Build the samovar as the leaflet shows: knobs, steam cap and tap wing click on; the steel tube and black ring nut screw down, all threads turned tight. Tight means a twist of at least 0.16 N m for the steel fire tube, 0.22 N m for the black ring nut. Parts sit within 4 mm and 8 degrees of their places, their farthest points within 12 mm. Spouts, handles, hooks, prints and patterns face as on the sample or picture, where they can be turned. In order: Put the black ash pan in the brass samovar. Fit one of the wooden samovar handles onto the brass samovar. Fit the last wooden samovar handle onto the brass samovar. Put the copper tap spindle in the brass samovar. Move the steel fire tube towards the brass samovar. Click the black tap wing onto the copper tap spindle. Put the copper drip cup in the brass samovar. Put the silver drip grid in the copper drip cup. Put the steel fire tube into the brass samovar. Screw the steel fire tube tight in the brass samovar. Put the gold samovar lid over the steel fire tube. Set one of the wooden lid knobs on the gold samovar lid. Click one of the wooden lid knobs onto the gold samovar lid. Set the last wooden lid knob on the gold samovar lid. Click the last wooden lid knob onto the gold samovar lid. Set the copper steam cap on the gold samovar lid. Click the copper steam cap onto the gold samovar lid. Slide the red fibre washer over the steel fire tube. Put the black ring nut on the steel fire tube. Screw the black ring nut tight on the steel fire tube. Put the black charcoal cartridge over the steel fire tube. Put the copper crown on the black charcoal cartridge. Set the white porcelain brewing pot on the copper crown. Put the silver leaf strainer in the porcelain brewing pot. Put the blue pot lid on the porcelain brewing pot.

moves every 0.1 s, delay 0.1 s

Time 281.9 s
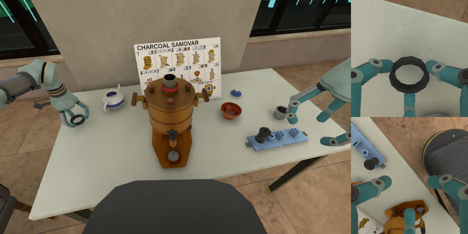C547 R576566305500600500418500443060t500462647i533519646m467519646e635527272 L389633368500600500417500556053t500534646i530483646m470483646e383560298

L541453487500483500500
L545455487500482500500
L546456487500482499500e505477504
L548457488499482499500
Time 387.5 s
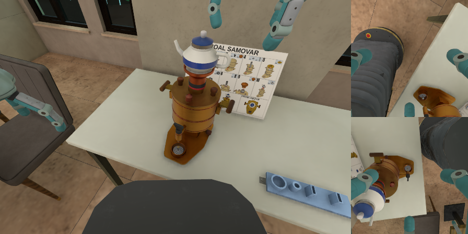C547 R531521317499600497416498446099t500442646i550529647m450529647e590492294 L421566301501600500440500580118t500567647i558466647m442467647e364529266

hold
hold
hold
hold
R501499499
done
